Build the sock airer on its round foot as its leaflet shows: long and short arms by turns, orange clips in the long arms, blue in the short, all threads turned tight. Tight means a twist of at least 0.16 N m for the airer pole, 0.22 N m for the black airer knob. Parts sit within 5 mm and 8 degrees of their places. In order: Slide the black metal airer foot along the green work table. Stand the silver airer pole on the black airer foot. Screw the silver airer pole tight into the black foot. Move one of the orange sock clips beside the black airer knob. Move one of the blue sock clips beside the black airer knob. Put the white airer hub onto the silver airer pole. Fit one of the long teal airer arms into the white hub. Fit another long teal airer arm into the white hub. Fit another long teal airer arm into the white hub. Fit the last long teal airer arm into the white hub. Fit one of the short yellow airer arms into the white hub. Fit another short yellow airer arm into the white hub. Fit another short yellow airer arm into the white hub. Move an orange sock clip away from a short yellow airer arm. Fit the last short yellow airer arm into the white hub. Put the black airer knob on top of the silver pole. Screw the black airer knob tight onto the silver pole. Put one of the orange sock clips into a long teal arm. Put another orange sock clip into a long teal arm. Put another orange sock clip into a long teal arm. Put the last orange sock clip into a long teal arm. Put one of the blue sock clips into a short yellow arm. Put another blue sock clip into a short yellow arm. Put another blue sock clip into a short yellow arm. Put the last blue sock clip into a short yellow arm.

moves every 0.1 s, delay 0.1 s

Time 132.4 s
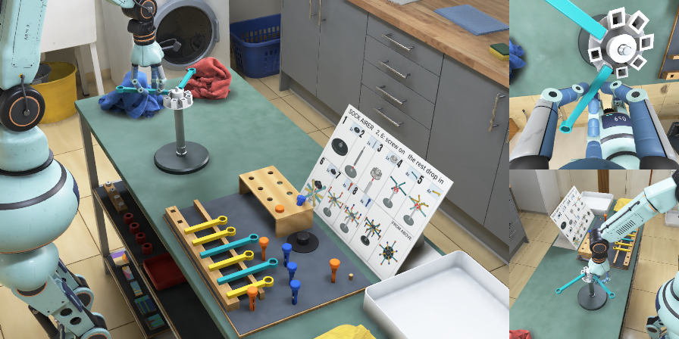C534 R428731692507600499488500401023t500482647i517510647m482509647e374616644

R502479497500499501500m497502500
R506476486499489502500t500497500i501501500m500501500
R511479473498477502500
R517488461498466501500t500501500
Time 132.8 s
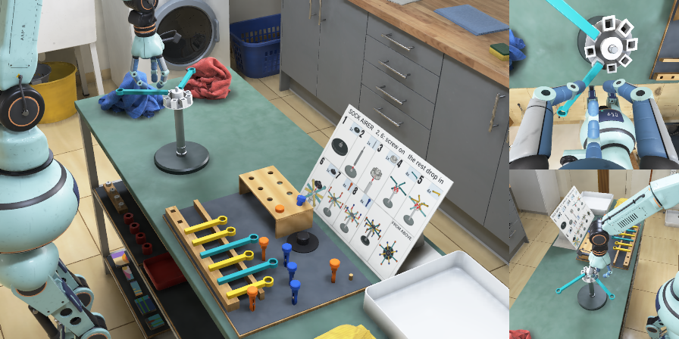C534 R430722688505600499500499400032t500476647i521512647m479511647e372615641

R520499454498460501500
R521507452498457502500
R520512451498457502500
R520517452498458501500
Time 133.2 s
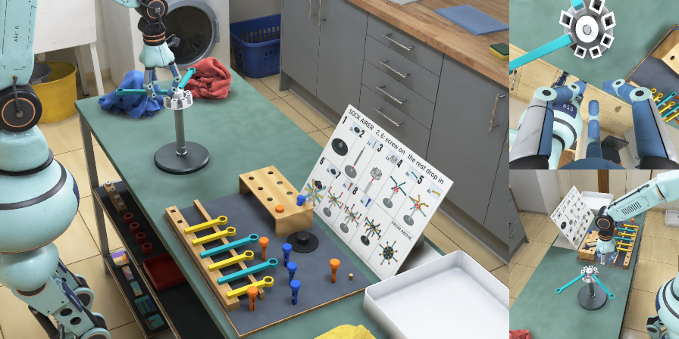C534 R438722668503600499557498418030t500477646i520512647m480511647e370614635

R520519453498459501500
R520521454498459501500
R520522454498459501500
R520522454498458501500
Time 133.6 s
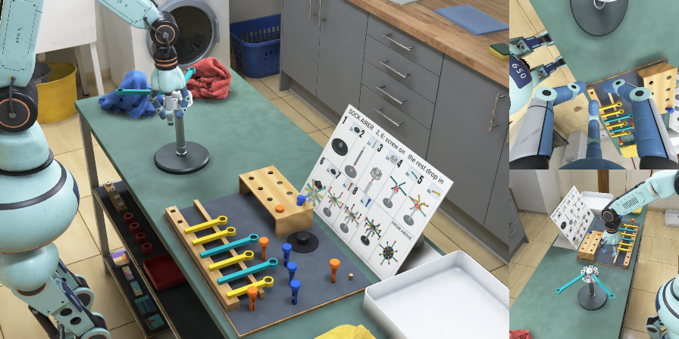C534 R447731647501600499594499467030t500477646i520512647m480511647e377615634

R519522454499458501500
R519522454499458501500
R520522454499458501500
R520522454499458501500
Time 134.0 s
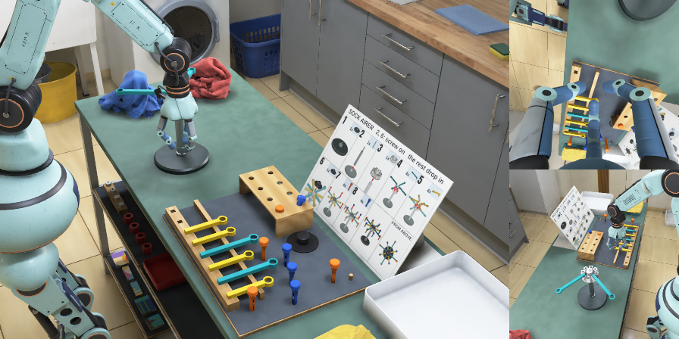C534 R455740627499600499596501529030t500477646i520512647m480511647e389619630

R520522454499458501500
R519522454500458502500
R519522454500458502500
R520522454500458501500
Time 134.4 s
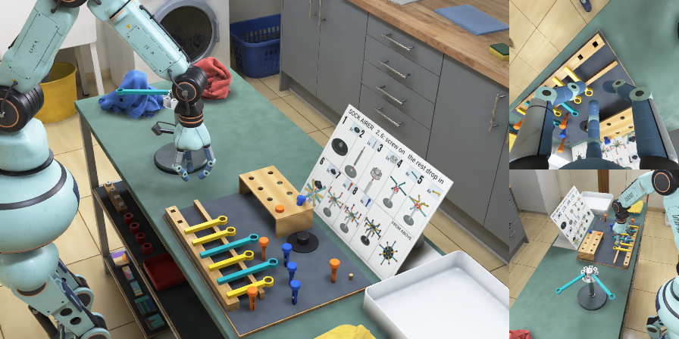C534 R464749607497600499560503580030t500477646i520512647m480511647e402626622

R520522453500457501500
R520522453500457501500
R520523454500458501500
R519524457501459501500
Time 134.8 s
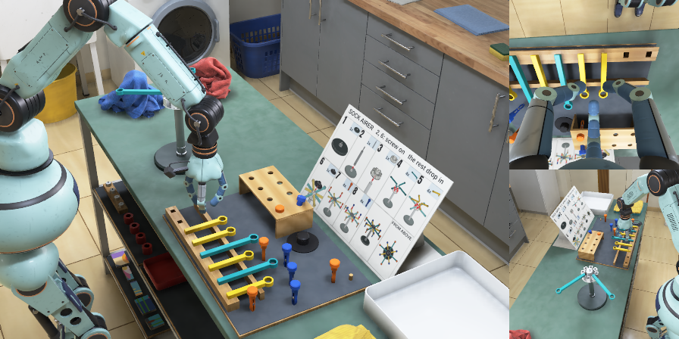C534 R472758587495600498500502600030t500477646i520512647m480511647e413636611

R517526461501461502500
R511526474500475501500
R506525487499490500500
R503515496499498500500
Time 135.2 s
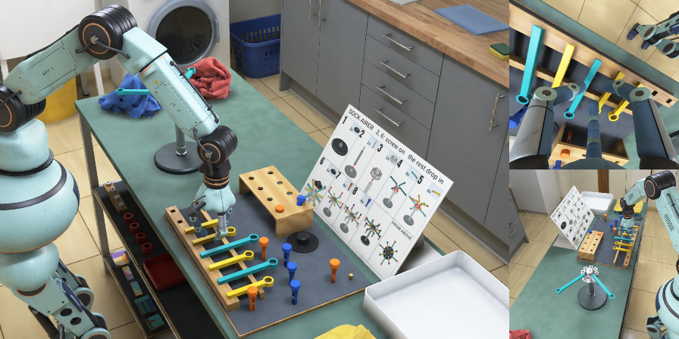C534 R478769573494600497456500590030t500477646i520512647m480511647e422648602

hold
hold
hold
hold
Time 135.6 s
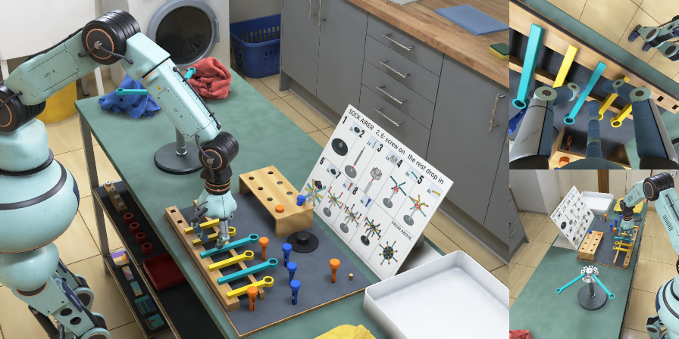C534 R478772572494600497456500590030t500477646i520512647m480511647e424651601

R501507501
R502513501500499500500
R502514501
R501512500
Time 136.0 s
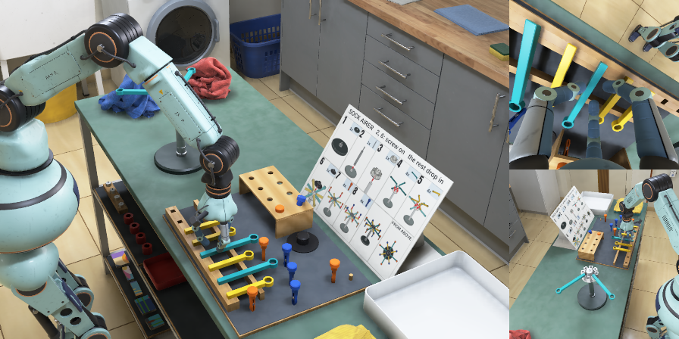C534 R479775572493600497455500589030t500477646i520512647m480511647e425652600

R500509500
R500505500
R500502500
hold
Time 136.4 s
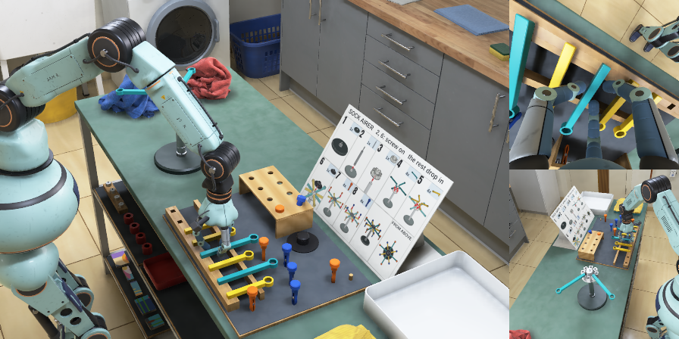C534 R479779572494600497455500589030t500477646i520512647m480511647e427655600

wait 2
Rt500506501i496498500m504499500
Rt500509499
Rt500509498i497498500
Rt500511496
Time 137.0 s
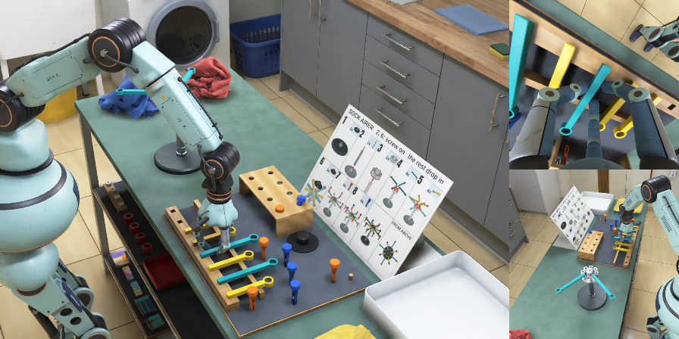C534 R479779572494600497455500589024t500482647i518511647m482511647e427655600

Rt500511495m502498499
Rt500511495i499498499m502496499
Rt500511495i498496498m502493498
Ri497495498m503491498
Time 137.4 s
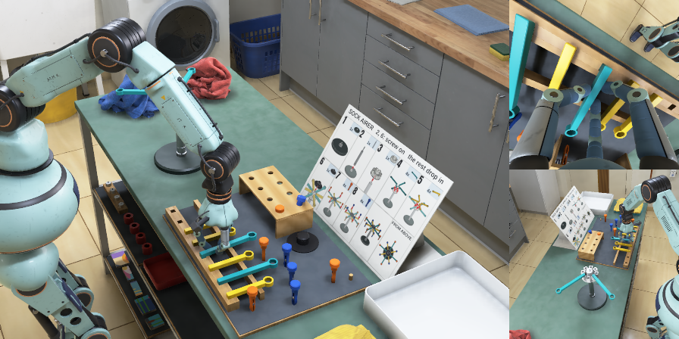C534 R479779572494600497455500589020t500487646i517511647m483512647e427655600

Ri497494498m504490497
Ri497493498
hold
R500500500
R500498500
R500490500
R500480500
R500472500i500499500m500498500
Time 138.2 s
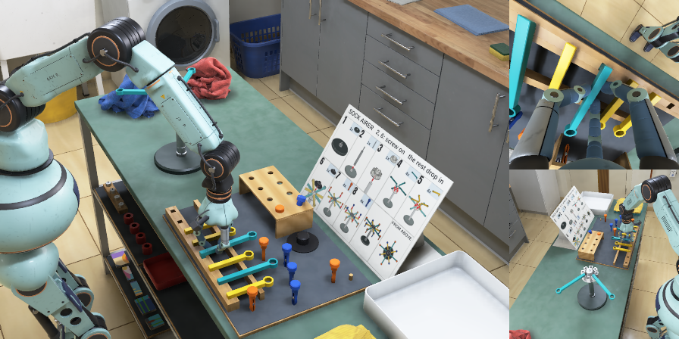C534 R479777572494600497455500589019t500486646i517510647m483511647e426654600

R500469501501500500500i499499500m500497499
R499469504i499497500m500495499
R499470509500501500500i499494498m501492497
R498470521500503499500i499491497m503491497
